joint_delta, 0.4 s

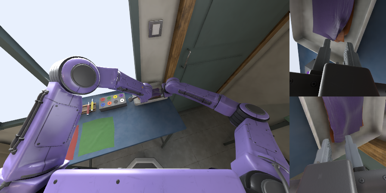R joints 74 41 93 93 -102 -72 -26, 620 -139 64, 46 13 -88, 85 23 48, 28. L joints 121 -10 32 88 -69 -46 27, 575 25 63, 46 13 -88, -85 -23 -48, 28. Torso joints 743. Base. Head 0 52. Camera 126 0 652, 62 0 -79, 0 -100 0

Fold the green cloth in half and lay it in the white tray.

R560453509443710323502512 L493606587480679388324512 B500500500 E499501
